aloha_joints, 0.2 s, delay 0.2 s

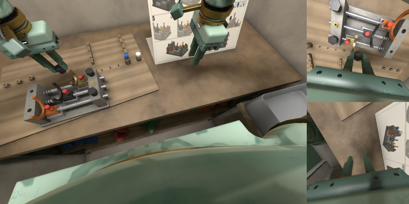R joints 120 56 -99 126 135 -107 20, 415 -223 967, 0 1 -100, 99 -11 0, 30. L joints 122 47 -105 110 134 -103 99, 486 219 968, 2 1 -100, -11 99 1, 23. Torso joints 242. Base. Camera 165 -15 1252, 39 -10 -91, -25 -97 0
[2.136, 0.829, -1.835, 1.923, 2.336, -1.804, 1.726, 0.21, 2.088, 0.976, -1.726, 2.202, 2.364, -1.874, 0.347, 0.28, 0.242, 0.000, 0.000, 0.000]

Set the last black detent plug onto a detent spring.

[2.273, 0.648, -1.975, 2.082, 2.325, -1.563, 2.620, 0.01, 2.088, 0.975, -1.726, 2.202, 2.364, -1.874, 0.348, 0.28, 0.242, 0.000, 0.000, 0.000]
